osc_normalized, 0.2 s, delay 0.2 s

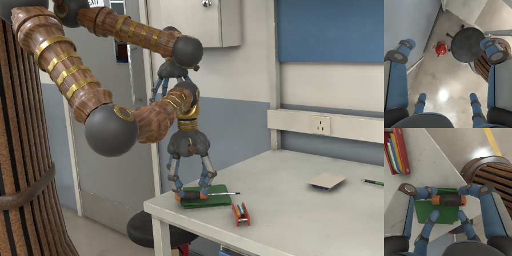R 473 -107 66, 0 0 -100, -76 65 0, 79, tips 0 -49 179, 49 0 179, 0 49 179, -49 0 179. L 415 525 228, 0 0 -100, 47 -88 0, 195, tips 0 110 179, 110 0 179, 0 -110 179, -110 0 179. Camera 490 -1359 531, 0 98 -22, 100 -1 -6

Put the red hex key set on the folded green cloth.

[0.175, -0.146, 0.090, 0.000, -0.001, -0.008, 0.19, 0.000, 0.000, 0.000, 0.000, 0.000, 0.000, 0.000, 0.000, 0.000, 0.000, 0.000, 0.000, 0.000, 0.000, 0.000, 0.000, 0.000, 0.000, -1.00, 0.000, 0.000, 0.000, 0.000, 0.000, 0.000, 0.000, 0.000, 0.000, 0.000, 0.000, 0.000]
